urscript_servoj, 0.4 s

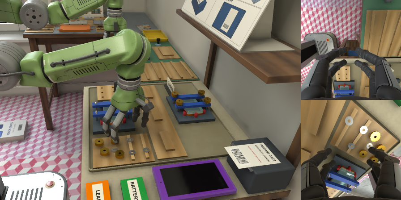R joints 7 -17 75 48 130 139 -93, 487 -234 51, -4 6 -100, -83 -56 0, 92, tips 18 -55 147, 18 52 147, -18 51 147, -18 -50 147. L joints 3 -15 82 47 117 152 -68, 501 216 121, 0 0 -100, 100 -4 0, 21, tips 19 19 147, 18 -18 146, -18 -18 146, -18 18 146. Torso joints 690. Base. Camera 409 -824 512, 21 83 -52, 98 -21 5
servoj([0.1213, -0.2912, 1.3021, 0.8367, 2.2716, 2.4201, -1.6287]) # right
rq_move(70) # right
set_thumb([0.018, -0.055, 0.147]) # right
set_index([0.018, 0.052, 0.147]) # right
set_middle([-0.018, 0.051, 0.147]) # right
set_ring([-0.018, -0.050, 0.147]) # right
servoj([0.0465, -0.2662, 1.4388, 0.8261, 2.0414, 2.6446, -1.1862]) # left
rq_move(213) # left
set_thumb([0.019, 0.019, 0.147]) # left
set_index([0.018, -0.018, 0.146]) # left
set_middle([-0.018, -0.018, 0.146]) # left
set_ring([-0.018, 0.018, 0.146]) # left
set_torso([0.690])
set_base([0.000, 0.000, 0.0000])

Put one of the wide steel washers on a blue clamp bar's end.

servoj([0.1261, -0.2875, 1.2692, 0.8533, 2.2927, 2.3860, -1.6039]) # right
rq_move(128) # right
set_thumb([0.018, -0.043, 0.147]) # right
set_index([0.018, 0.034, 0.147]) # right
set_middle([-0.018, 0.032, 0.147]) # right
set_ring([-0.018, -0.031, 0.147]) # right
set_base([0.000, 0.000, -0.0001])
